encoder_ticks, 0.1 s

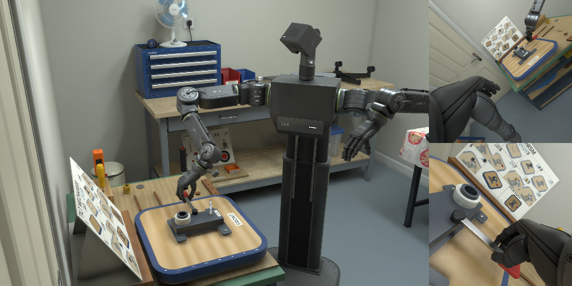R joints 93 57 -122 108 41 -75 113, 515 -343 121, 1 -6 -100, 70 -71 5, 9, tips 12 28 105, 21 49 106, 5 49 106, -9 36 47, -18 35 43. L joints 127 79 -110 123 105 -63 0, 430 251 369, 0 0 -100, -71 70 0, 81, tips 13 10 103, 18 -89 104, 3 -90 105, -11 -90 102, -24 -88 86. Torso joints 765. Base. Camera 1728 308 890, -85 -37 -36, -39 92 -1
3102,2698,658,3274,2510,1200,3337,9,12,28,105,21,49,106,5,49,106,-9,36,47,-18,35,43,3490,2948,801,3450,3242,1327,2044,81,13,10,103,18,-89,104,3,-90,105,-11,-90,102,-24,-88,86,765,0,0,2048

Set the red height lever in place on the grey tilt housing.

3101,2696,658,3274,2510,1199,3339,12,12,26,105,21,52,106,5,52,106,-9,36,47,-18,35,43,3490,2948,802,3449,3243,1327,2044,81,13,10,103,18,-89,104,3,-90,105,-11,-90,102,-24,-88,86,765,0,0,2048
